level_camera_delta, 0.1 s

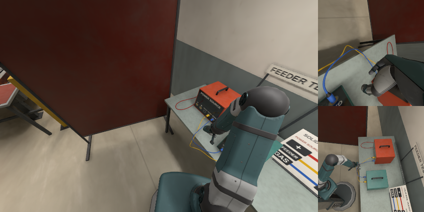R 411 757 406, 62 79 -3, -47 40 79, 21, tips 16 22 124, 16 72 125, 6 44 74. Base. Camera 1749, 0 73 68, 100 0 0

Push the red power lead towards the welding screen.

R500500500500500500499t500499500i500500500m500500500 B503500501
